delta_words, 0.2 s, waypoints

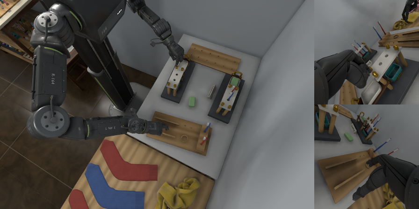R -69 857 236, 0 100 0, 99 0 12, 81, tips 13 -11 103, 20 89 104, 5 89 105, -8 34 56, -18 33 50. L 47 808 597, 12 97 -22, -69 24 68, 0, tips 17 -37 68, 15 -39 104, 5 -37 62, -9 -34 56, -19 -32 50. Base. Camera 978, -7 92 40, 100 8 0

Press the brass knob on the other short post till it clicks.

R right 0t500500500i500500500m500500500l500500500 L right 0t500501500i500499500m500500500r500500500l500500500 B500500500
